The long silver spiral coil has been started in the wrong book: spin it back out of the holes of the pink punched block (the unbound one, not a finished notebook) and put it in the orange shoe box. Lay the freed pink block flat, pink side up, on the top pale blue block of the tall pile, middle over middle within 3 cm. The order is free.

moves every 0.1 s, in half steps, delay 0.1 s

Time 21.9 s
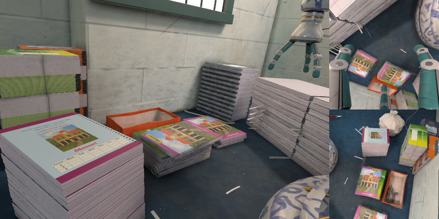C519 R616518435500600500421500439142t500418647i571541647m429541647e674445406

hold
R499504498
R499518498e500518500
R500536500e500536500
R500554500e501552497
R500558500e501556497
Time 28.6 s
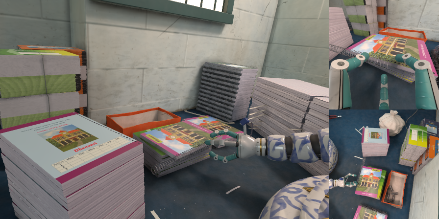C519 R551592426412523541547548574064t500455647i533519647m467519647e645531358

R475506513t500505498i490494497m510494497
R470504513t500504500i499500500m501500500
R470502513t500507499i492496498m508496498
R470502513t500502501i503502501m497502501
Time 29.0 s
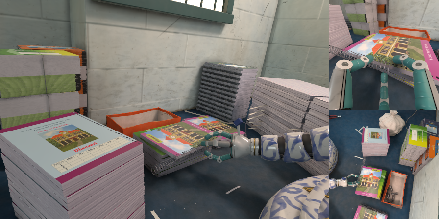C519 R547594428412524540547549574048t500464646i526515646m474515646e641532362

R475502513
R483502507
Rt500499500
hold
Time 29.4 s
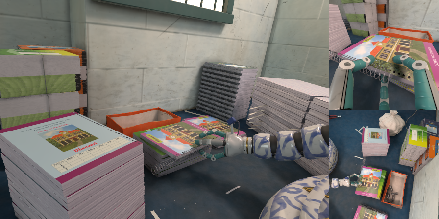C519 R542594430412524540547548574050t500467647i528517646m472517646e636532365

R499500498
hold
Rm499500500
R500500500t500505500i496498500m504498500
R498502501
R497502502i496498500m504498500
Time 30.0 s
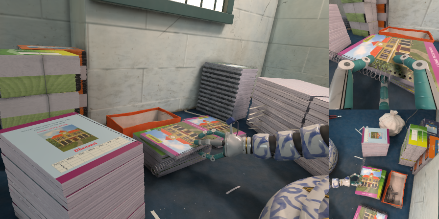C519 R542594430412524540547548574050t500467646i528517646m471516646e636532365

R494502502t500505500i496497500m504498500
R494502502t500505500i496497500m504497500
R494502502i496497500
R495502503t500505500i496498500m504497500
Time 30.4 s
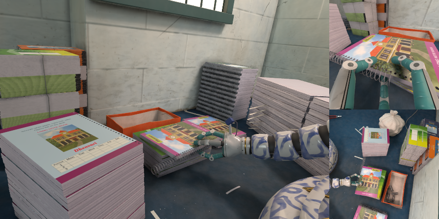C519 R541595430412524540547549574038t500474646i523513647m477514646e635532365

Rt500505500i495498500m504498500
Rt500505500i495498500m504498500
Rt500506500i495498500m505498500
Rt500507499i494497499m505498500
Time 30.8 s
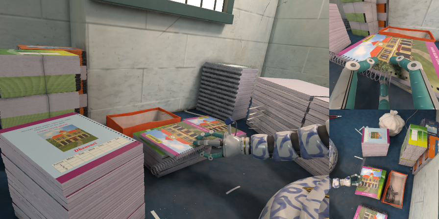C519 R541595430412524540547549574031t500476648i521511647m480511647e635532365

Rt500508499i493497499m505498500
Rt500509499i493497499m506498500
Ri493498499m507498499
Rt500510498i492498499m507498499
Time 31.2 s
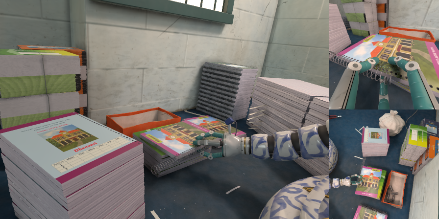C519 R541594430411524540546549574023t500479649i517508648m484509647e635532365

Rt500511498i492498499m506497499
Ri492498499m501499500
Rt500511497i491497498m501499499
Rt500513497i491497498
Ri490497498
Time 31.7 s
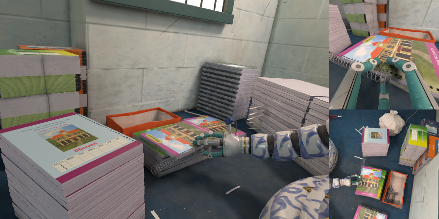C519 R541594430411524540546549574019t500481650i515506649m485509648e635532365

Rt500513497m502499499
Rt500513496i490498498
Rt500517492i484494491m513492493
Rt500525486i474489482m524486485
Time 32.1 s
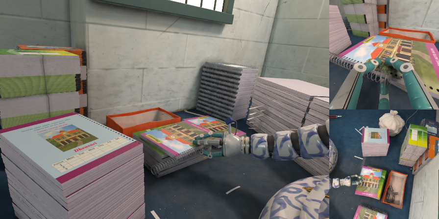C519 R540594430411523540546549574016t500484651i512504649m484510648e635532366

Rt500531480i468486473m531482477
Ri472490478
hold
Ri475493481
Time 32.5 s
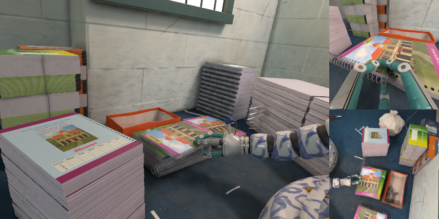C519 R540594430411523540546550574009t500487648i505496643m485510647e635532366

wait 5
Re507500507
hold
R504504502504502499500
R504496502511502505500
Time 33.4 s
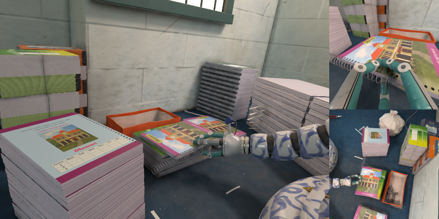C519 R540594430411523540546550574009t500487648i505495643m485510647e635532366

R504490502517502510500
R504482502521500512500e476506497
R500466500523500516500
R501454502523500518500t500526483
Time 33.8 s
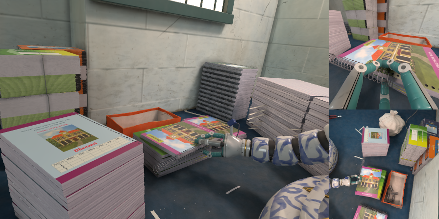C519 R541592430410514542544546577008t500489648i504497643m484511647e633534366

R499438498523500518500
R500428500520498518500e515500494
R500422500519498516500e525496495
R500424500517498515500m529479479e527496501
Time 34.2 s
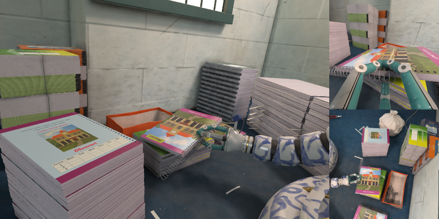C519 R541582430410501543539541582007t500490647i505497643m486512646e632534364

R499440498514500513500m529478479e516496501
Re507498503
hold
R500496500
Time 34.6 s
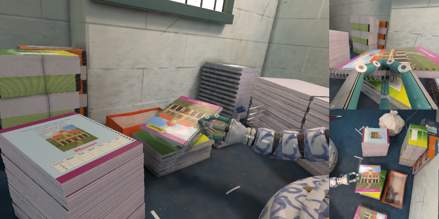C519 R541573430410494542537538585007t500490647i505497643m486512646e637533363

hold
hold
hold
hold
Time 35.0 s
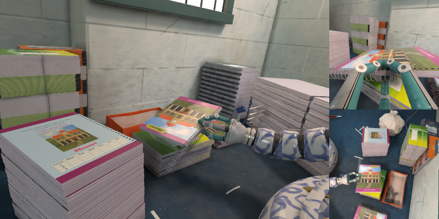C519 R541573430410494542537538585007t500490647i505497643m485512647e637533363

R494480492499494506500
R491462484495488506500m529478479e512496496
R486442476491480508500e518490495
R486432469490474510500e518488495
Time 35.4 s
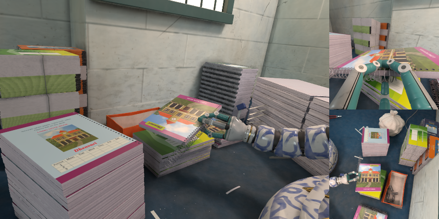C519 R540568428408494538532542585007t500490647i505497643m485512647e639532362

R481422469488472511500e519486504
R483424468488470511500
R483422468488472511500
R484426467488472511500
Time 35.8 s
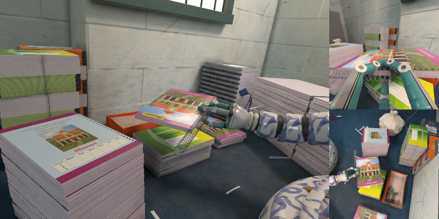C519 R537556423403493523516550585007t500490647i505497643m485512647e644528364

R479424466488470511500
R477428467488470511500
R472432466488470511500
R469436466491468511500i475492481
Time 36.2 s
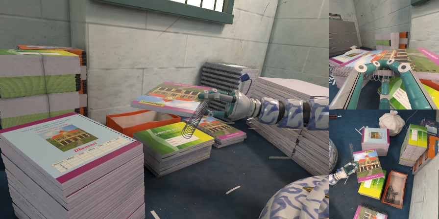C519 R533545417401491509502556583007t500490647i505497643m485512647e648526368

R466446465493468507500
R463452465495468506500e482486561
R459460462496466505500m528477479
R455466463499466506500
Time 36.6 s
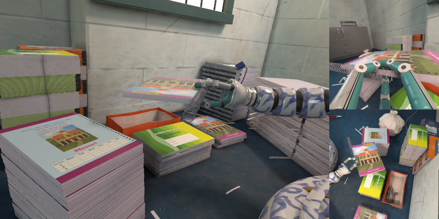C519 R528536411401488491486561578007t500490647i505497643m485512647e647522377

R453470464501466504500
R452472465502468503500
R449470462502466503500
R451472464501466502500
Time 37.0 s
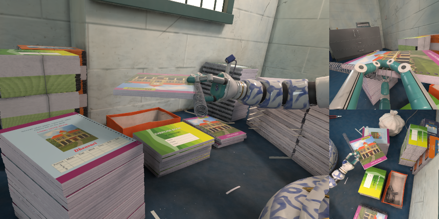C519 R520531404405487472470561574007t500490647i505497643m485512647e641520387

R451472464499466503500m528476479
R451472464499466503500
R449472465499468503500
R451474461499466503500
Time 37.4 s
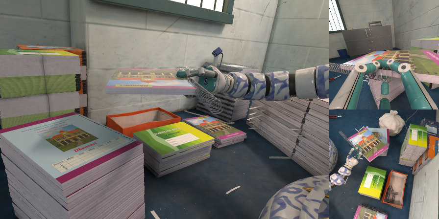C519 R512527398412487454456561566007t500490647i505497643m485512647e630518396

R449472462499468503500e417476545
R448470463499466503500e410474546
R449472462501468502500e408474539
R449472462501468502500
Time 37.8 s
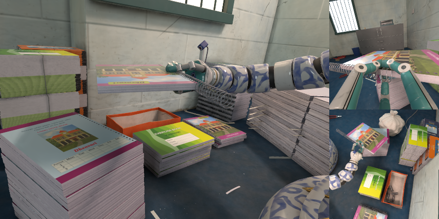C519 R504523391423487438444561556007t500490647i505497643m485512647e616514404

R448470460501466502500
R449476462499466503500
R448472463499466503500
R451474464499470503500
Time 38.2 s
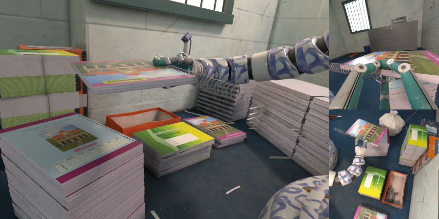C519 R495519384437487424434561544007t500490647i505497643m485512647e599509410

R458476468501474502500
R467480474499478503500
R479486483498486501500
R489490491
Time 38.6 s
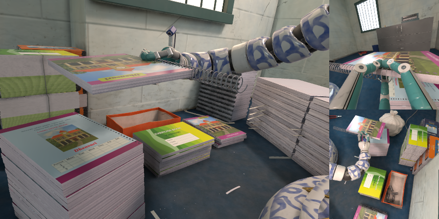C519 R489516379449487415428560534007t500490647i505497643m485512647e583503412

hold
hold
R500496500498500504500
hold
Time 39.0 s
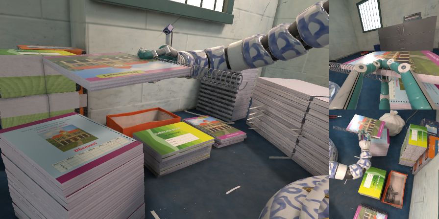C519 R488515378450487414428561533007t500490647i505497643m485512647e580501413

hold
hold
R501500497
R501510497
